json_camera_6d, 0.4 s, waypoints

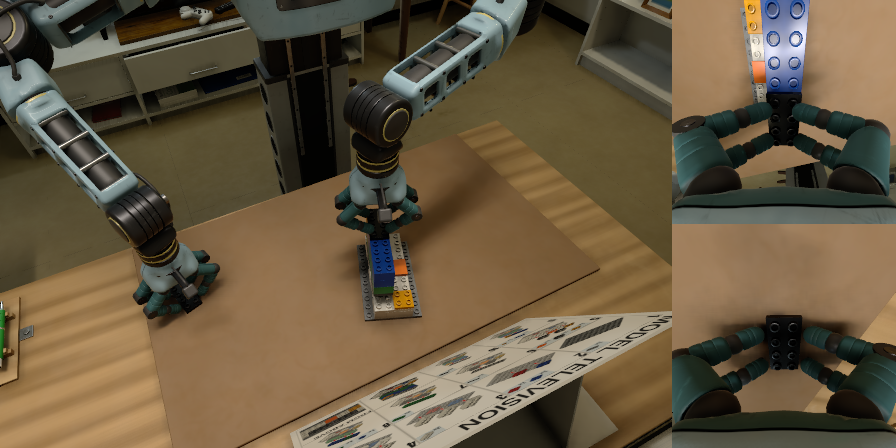R -268 133 800, 5 65 75, -74 53 -42, 33, tips 19 -25 109, 19 25 109, -19 25 109, -19 -24 109. L 68 4 736, 7 66 75, -100 9 2, 16, tips 19 15 108, 19 -18 110, -19 -18 110, -19 18 109. Base. Camera 682, -5 -66 -75
{"right": {"position": [-0.268, 0.133, 0.800], "rotation": [0.673, 0.537, -0.508, -0.738, 0.532, -0.415], "gripper": 0.033, "thumb": [0.019, -0.025, 0.109], "index": [0.019, 0.025, 0.109], "middle": [-0.019, 0.025, 0.109], "ring": [-0.019, -0.024, 0.109]}, "left": {"position": [0.068, 0.004, 0.736], "rotation": [0.054, 0.750, -0.659, -0.996, 0.085, 0.016], "gripper": 0.016, "thumb": [0.019, 0.015, 0.108], "index": [0.019, -0.018, 0.110], "middle": [-0.019, -0.018, 0.110], "ring": [-0.019, 0.018, 0.109]}, "base": [0.000, 0.000, 0.000]}

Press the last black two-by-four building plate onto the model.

{"right": {"position": [-0.268, 0.134, 0.800], "rotation": [0.671, 0.540, -0.508, -0.740, 0.531, -0.413], "gripper": 0.005, "thumb": [0.019, -0.016, 0.107], "index": [0.019, 0.015, 0.106], "middle": [-0.019, 0.014, 0.107], "ring": [-0.019, -0.014, 0.106]}, "left": {"position": [0.068, 0.006, 0.736], "rotation": [0.056, 0.749, -0.661, -0.996, 0.086, 0.014], "gripper": 0.024, "thumb": [0.019, 0.020, 0.108], "index": [0.019, -0.023, 0.110], "middle": [-0.019, -0.023, 0.110], "ring": [-0.019, 0.023, 0.109]}, "base": [0.000, 0.000, 0.000]}
